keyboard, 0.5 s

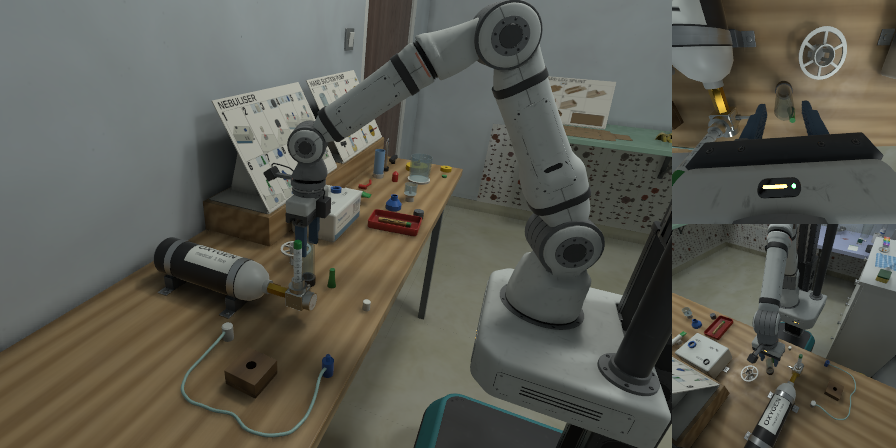R -43 431 758, 0 100 1, 36 -1 93, 50. Camera 532, 2 45 89, 100 -4 0

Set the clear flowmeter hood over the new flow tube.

> f34 x4
